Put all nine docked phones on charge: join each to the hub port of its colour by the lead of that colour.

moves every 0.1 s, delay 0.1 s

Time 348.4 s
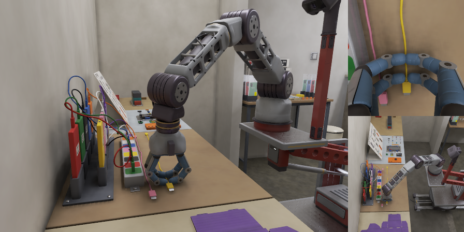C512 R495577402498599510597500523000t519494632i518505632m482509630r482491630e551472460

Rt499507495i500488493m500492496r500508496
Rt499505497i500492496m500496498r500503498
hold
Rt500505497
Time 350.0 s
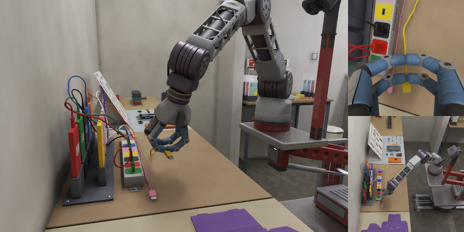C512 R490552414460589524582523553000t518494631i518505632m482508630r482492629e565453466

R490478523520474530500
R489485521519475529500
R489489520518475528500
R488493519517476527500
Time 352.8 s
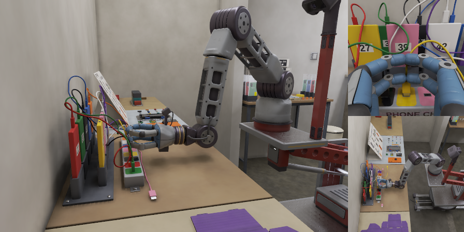C512 R462553431403493477477500597000t518494631i518505632m482508630r482492630e545469467

R502504501t500507495i500489493m500493496r500507496
R502506501t500508495i500488493m500492496r500508496
R502508501i500487492m500491495r500509495
R501509500t500509494m500491494r500510494
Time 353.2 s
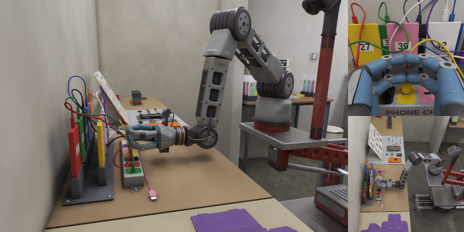C512 R462554431403493477477500597000t518494631i518505631m482508630r482492630e545469467

R501511500i500486491m500490493
R501512501t500510493i500485490m500489493r500511493
R501512501i500484489m500488492r500512492
R500514500t500511493
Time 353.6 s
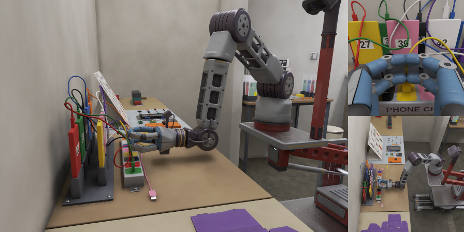C512 R463555431403492477477500597000t518494631i518505631m482508630r482492630e545471466

R500516500m500487492r500513492
R499501500
Ri500483489
hold
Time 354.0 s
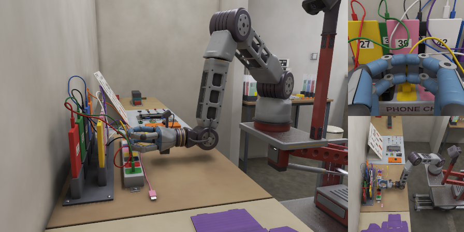C512 R463555431403494477477500597000t518494631i518505631m482508630r482493630e545470467

hold
hold
hold
R500500500
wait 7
Ri500484489m500488492r500512492
Rt500505495i500491493m500493495r500507495
R500501500t500495498i500504497m500503499r500497499
Rt500490499i500512499m500509501r500491501
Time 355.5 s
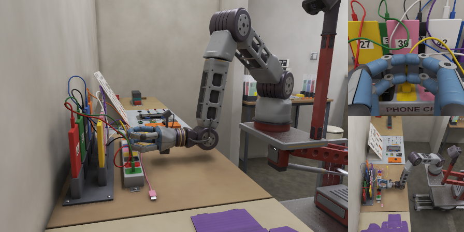C512 R463555431403493477477500597000t518494631i518504631m482508630r482492630e545470467

Rt500490500i500512500m500510501r500490501
Rm500510502r500490502
Rm500504501r500491502
R499501500r500493502
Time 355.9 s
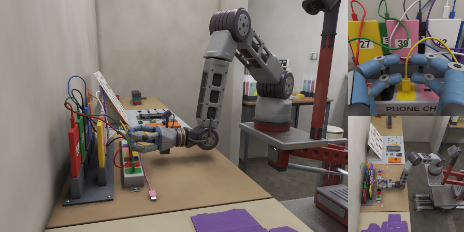C512 R463555431403493477477500597017t518483630i518516630m482518630r482484630e545470467

Rm500499500
hold
R502500500
R510497502501500499500
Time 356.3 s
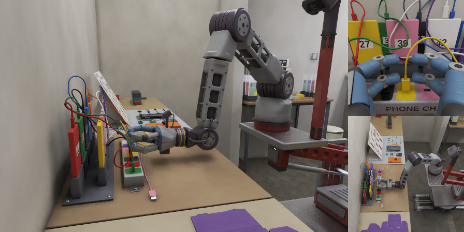C512 R463555431403493477477500597018t518483630i518517630m482517631r482480631e545470467

R520493507501500497500r500500501
R532484518496505493500r500503500
R537478528488513490500r500504499
R529478534478523489500
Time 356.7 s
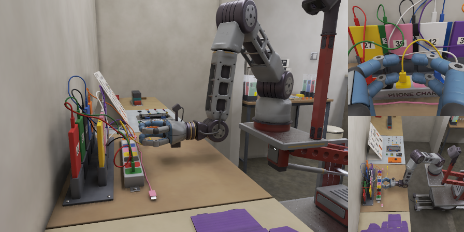C512 R475550439401501485485509598018t518483630i518517630m482517631r482481631e555458468

R516483536469531490500
R507487535465534492500
R503491533463534495500
R499494531462535497500
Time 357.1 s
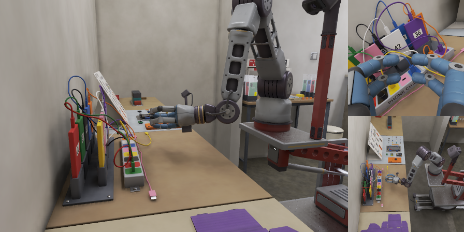C512 R479545453403514520525548584018t518483630i518517630m482517631r482482631e563450470

R497495529463535499500
R496496527463535500500
R496498526463534501500
R495498526464534502500
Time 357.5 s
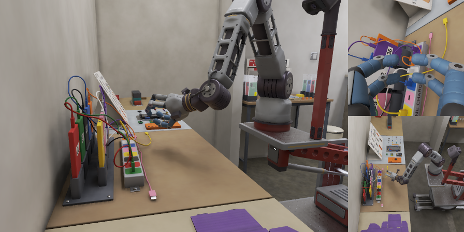C512 R479544468426541553556581516018t518483630i518517630m482517631r482483631e564444478

R494500526465535503500
R493501526466536504500
R493503525467537504500
R494503525468538504500
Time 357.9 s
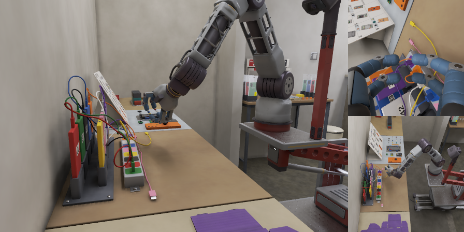C512 R477545479453567558541574447018t518483630i518517630m482517631r482483631e560441488

R494504525469538504500
R494506525470539504500
R494508525471540503500
R494510525473541503500
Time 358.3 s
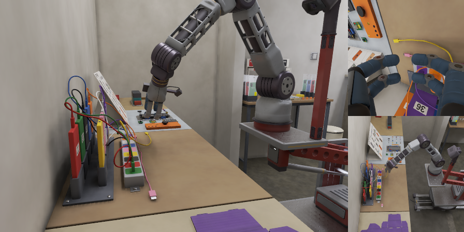C512 R475548489479589541493541409018t518483630i518517630m482517631r482483631e556438500

R494512524474542503500
R494514523475542502500
R494517523477543500500
R495522521478543499500
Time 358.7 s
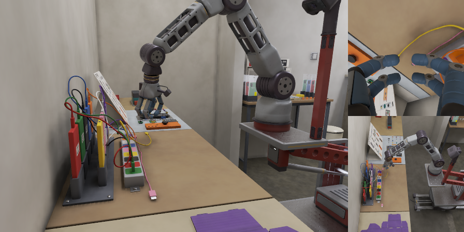C512 R472554498495599514437507423018t518483630i518517630m482517631r482483631e550439512

R496526519480542498500
R497530515485534496500
R498532509490524495500
R499526504495512496500
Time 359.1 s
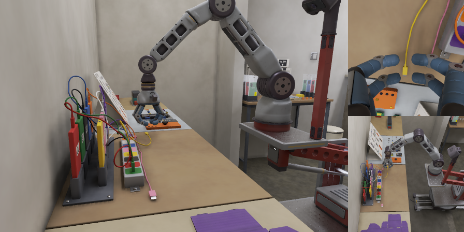C512 R471567504502600492407498464018t518483630i518517630m482517631r482483631e542444520

R500517502
R500508500500500499500
hold
hold
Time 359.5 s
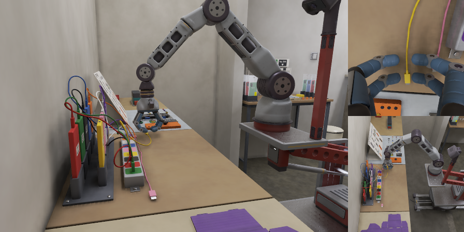C512 R471571504504599490406500467018t518483630i518517630m482517631r482483631e539447520

R500501500
R499504500500498500500
R499507501500497500500
R499510501
R499511500
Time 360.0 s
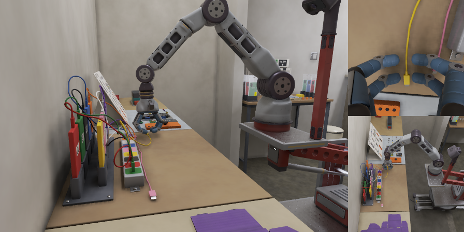C512 R470574505504599490407500464018t518483630i518517630m482517631r482482631e537449520

R500509500
R500506500
R500503500
hold
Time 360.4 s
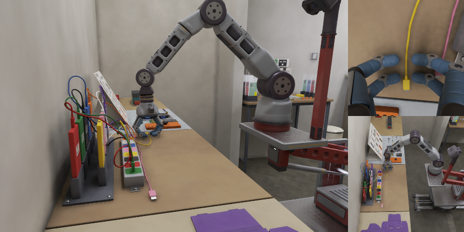C512 R470577505504599490407500464018t518483630i518517630m482517630r482483630e536450520

hold
Rt500503500i500497500m500497500r500503500
R500500500t500504500i500495500m500496500r500504500
Rt500504500
Rt500504500i500495500m500496501r500504501
Rt500503500i500495500m500496500r500504500
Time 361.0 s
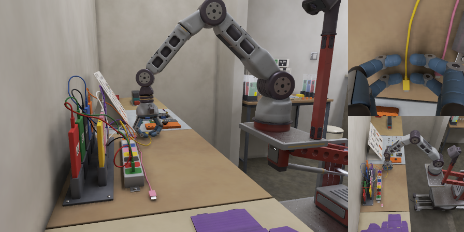C512 R470577505504599490407500464010t518487630i518512630m482513630r482486630e536450520

Rt500503500i500495500m500496500r500504500
Rt500503500i500495500m500495500r500505500
Rt500504500i500495500m500496500r500505500
Rt500504500m500496500r500505500
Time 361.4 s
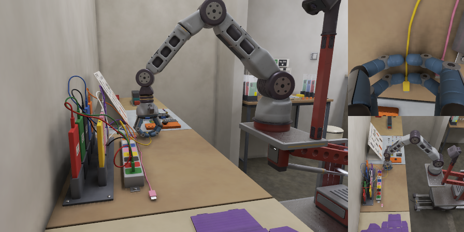C512 R470577505504599490407500464001t518490630i518508630m482509630r482490630e536450520

Rt500504500i500496500m500501500r500499500
Rt500504500i500495500r500499500
Rt500505500
Rt500506499i500495499
Rt500506498
Rt500503497i500495497m500497499r500503499
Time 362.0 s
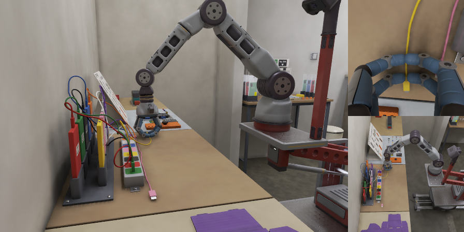C512 R470576505504599490407500464000t518494633i518505633m482509630r482491631e536450520

Rt500506495i500490494m500493497r500508496
Rt500509492i500485490m500488493r500512493
Rt500507495i500488493m500492496r500508496
Ri500490494m500494497r500506497
Ri500489494m500493496r500507496
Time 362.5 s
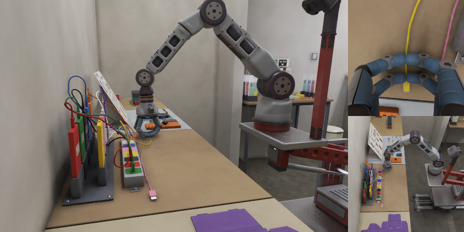C512 R470577505504599490407500464000t518494631i518505632m482508630r482493630e536450520

R500499500t501507495i500488493m500492495r500508495
R501491498500499502500t501508495i500487492m500491495r500509495
R502478494499500504500t500508494r500510494
R505461485497505510500t500509494i500486491m500490494
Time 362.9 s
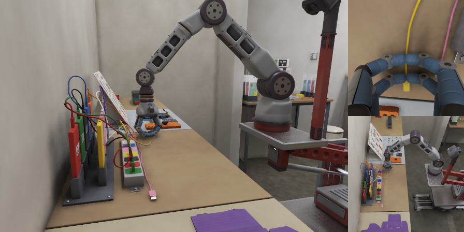C512 R470574504502600490407498464000t519494631i518505632m482508630r482493630e539447520

R507448475495510516500i500485490m500489493r500511493
R508443463493515520500t500510494i500484490m500488493r500512493
R508447455489519522500t500510493i500483489m500487492r500513492
R507452449485521522500t500511492i500483488r500513491
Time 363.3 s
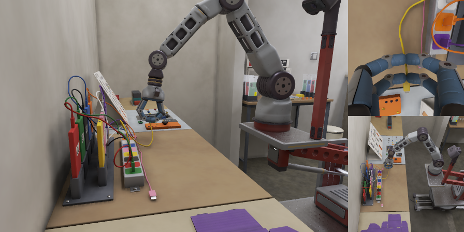C512 R473552491476596484406473482000t519494632i518505632m482508630r482493630e562431517

R505456447482521522500
R503460444479520521500
R502461442477519519500
R499464439474518518500
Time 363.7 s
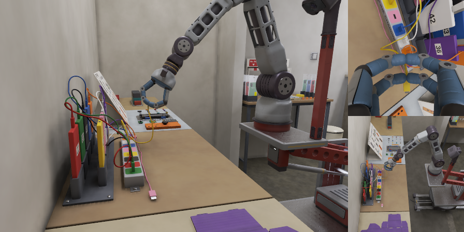C512 R474533468441576472419445522000t519494631i518505632m482508630r482493630e578424514

R497465435471516517500
R494469432469515516500
R491473433467515515500
R486477434466514515500
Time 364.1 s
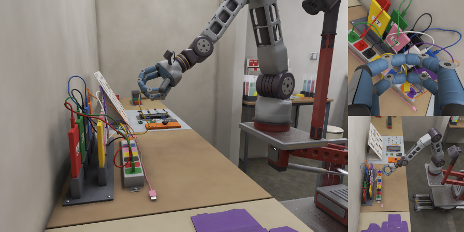C512 R472518440419545464443448563000t519494631i518505632m482508630r482493630e578427503

R481481434464513516500
R474489436463513517500
R469498441464512516500
R467511454472509513500
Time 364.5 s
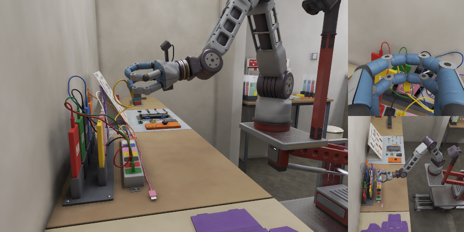C512 R465510416406511466465476590000t519494631i518505632m482508630r482493630e569437486

R469519469482506510500
R477520484491503506500
R488515494
R495507499
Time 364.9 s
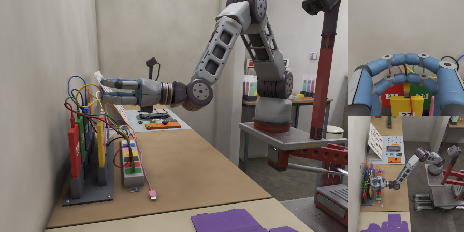C512 R452516401403489476476501597000t519494631i518505632m482508630r482493630e557458467

R498503500501500500500
hold
hold
hold
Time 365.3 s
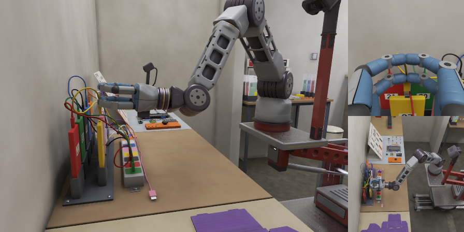C512 R452517401403489476476500597000t519494631i518505632m482508630r482493630e556458467

R499503498
R498506496
R498508497
R499508499
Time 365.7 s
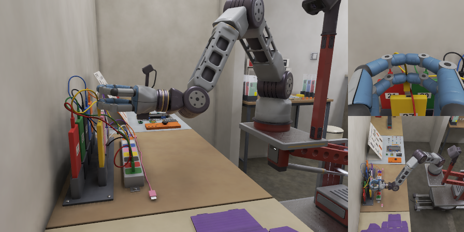C512 R451519400403489476476500597000t519494631i518505632m482508630r482493630e556460466

R499505504
R498501508
R497499509
R498501507
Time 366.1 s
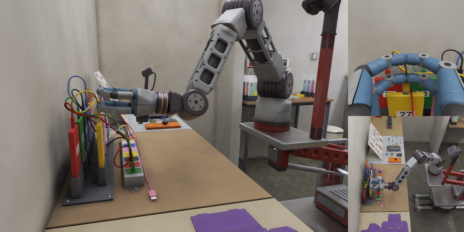C512 R450521403403489476476500597000t519494631i518505632m482508630r482493630e555460467

R500501501
R501500495
R501500493
R502500494
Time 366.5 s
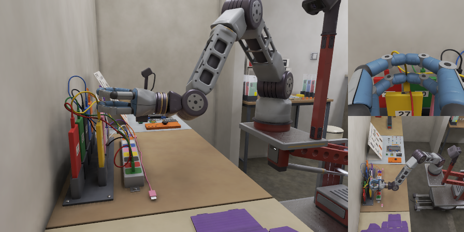C512 R450521402403489476476500597000t519494631i518505632m482508630r482493630e555460466

hold
hold
hold
hold
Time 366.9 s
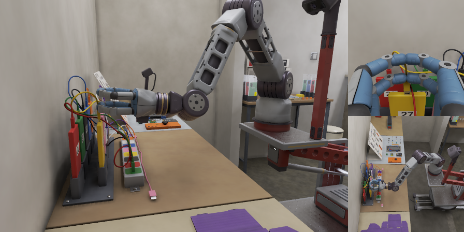C512 R451521401403489476476500597000t519494631i518505632m482508630r482493630e555461466

hold
R500501500
R500503500
R500504499
hold
R500502500
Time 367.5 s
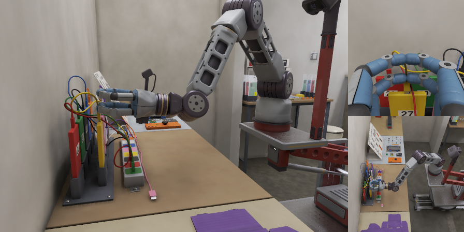C512 R451521401403489476476500597000t519494631i518505632m482508630r482493630e555461466

hold
hold
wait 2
R501503501
R502505501
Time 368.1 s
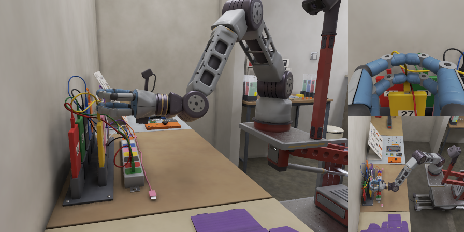C512 R451521401403489476476500597000t519494631i518505632m482508630r482493630e555461466

R501507500
R500509500
R500511501
R500511501
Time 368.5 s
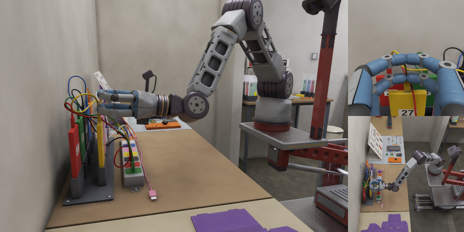C512 R451523401403489476476500597000t519494631i518505632m482508630r482493630e554462465

R500512500m500486491
R501514500
R501515500m500486491
R501517500
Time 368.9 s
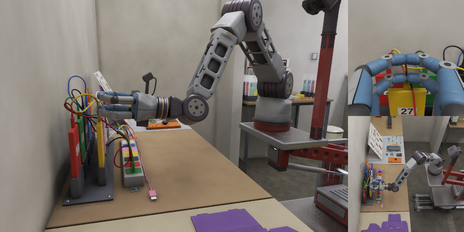C512 R451523401404488477476500597000t519494631i518505632m482508630r482493630e554463465

R500520500
R499501499500500500500r500514491
R500501499501500499500
hold
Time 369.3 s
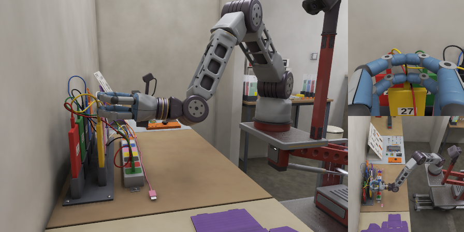C512 R451523401404488476476500597000t519494631i518505632m482508630r482493630e554462465

hold
hold
hold
R500500500
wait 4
R500501500t500509493i500485489m500488492r500512492
R500501500500500499500t500500496i500496494m500497496r500502496
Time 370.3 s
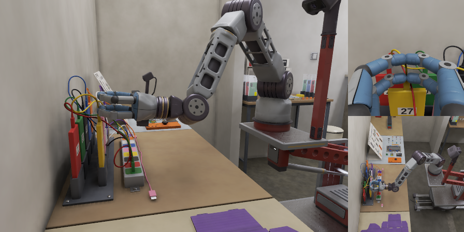C512 R451523401404488476476500597000t519494631i518505632m482508630r482493630e554462465

R500502500t500489499i500511498m500509499r500490499
Rt500484501i500517499m500514500r500485500
Rm500515502r500484502
Rt500493500i500510501r500491501
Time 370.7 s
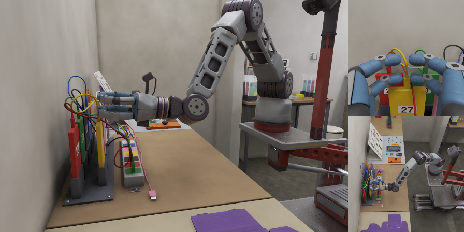C512 R451524401403489476476500597022t519480631i518518630m482519630r482481630e554462465

Rm500504501r500497501
Rm500501500
Rm500499500
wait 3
R505499501
